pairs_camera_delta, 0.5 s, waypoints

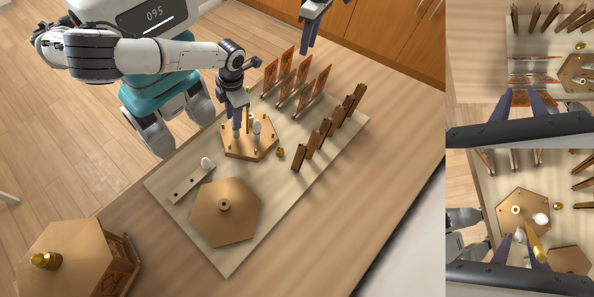R 37 -93 818, 8 52 85, 43 76 -50, 41. L 290 -349 848, 8 51 85, -62 70 -36, 40. Base. Camera 781, -8 -51 -85

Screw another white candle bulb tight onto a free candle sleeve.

R: position x=+2 y=+3 z=-2 rotation rx=-3.0 ry=-20.8 rz=-35.3 | L: position x=+0 y=+0 z=-1 rotation rx=+0.0 ry=+0.2 rz=+0.4 | base forward=+0 left=+0 turn_left=+0.0
